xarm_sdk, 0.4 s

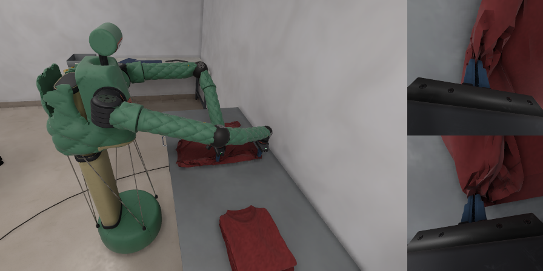R 1022 -124 830, 0 1 -100, 0 100 1, 3. L 697 -130 837, 0 0 -100, 0 100 0, 4. Base. Camera 317 -1151 1814, 21 79 -58, 98 -21 5
right.set_servo_cartesian([1021.6, -124.4, 830.3, 179.6, 0.0, 180.0])
right.set_gripper_position(20)
left.set_servo_cartesian([696.9, -130.5, 837.1, -179.9, 0.0, -179.8])
left.set_gripper_position(28)
base.move(0.0, 0.0, 0.0)

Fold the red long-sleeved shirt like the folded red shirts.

right.set_servo_cartesian([1023.7, -119.9, 835.0, 183.7, 2.8, 180.0])
right.set_gripper_position(18)
left.set_servo_cartesian([696.7, -124.2, 843.9, -174.6, 0.4, -179.8])
left.set_gripper_position(20)
base.move(0.0, 0.1, 0.0)
